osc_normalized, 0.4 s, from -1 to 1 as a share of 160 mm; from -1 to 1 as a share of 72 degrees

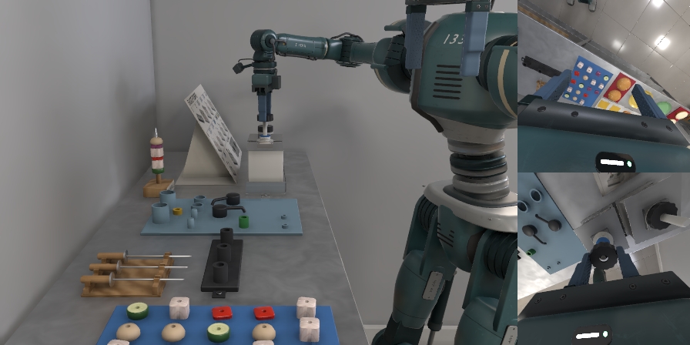R 342 -476 1093, -1 1 -100, -50 -86 0, 45. L 351 348 1294, 0 0 -100, 0 100 0, 110. Base. Camera 763 942 1341, -26 -93 -27, -96 27 0

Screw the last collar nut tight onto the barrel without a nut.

[0.003, 0.000, -0.181, 0.000, 0.000, 0.000, 0.25, 0.000, 0.000, 0.000, 0.000, 0.000, 0.000, -1.00, 0.000, 0.000, 0.000]
